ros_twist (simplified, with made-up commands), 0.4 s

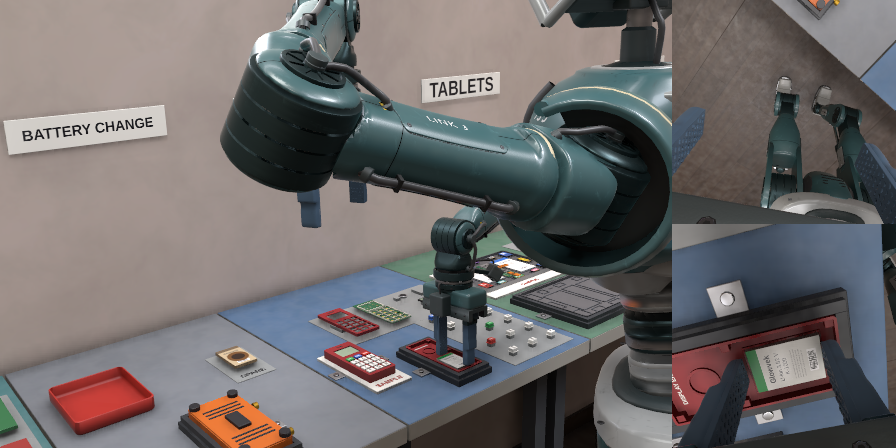R 312 -197 852, -4 7 -100, -90 44 6, 54. L 327 202 1211, -1 0 -100, 0 -100 0, 110. Base. Camera -46 920 1401, 45 -86 -26, -89 -45 -4

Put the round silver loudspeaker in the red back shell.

right_twist: {linear: {x: 0.035, y: -0.048, z: 0.039}, angular: {x: -0.01, y: 0.00, z: 0.11}}
right_gripper: {position: 0.032}
left_twist: {linear: {x: 0.000, y: 0.000, z: 0.000}, angular: {x: 0.00, y: 0.00, z: 0.00}}
left_gripper: {position: 0.110}
cmd_vel: {linear: {x: 0.000, y: 0.000}, angular: {z: 0.000}}
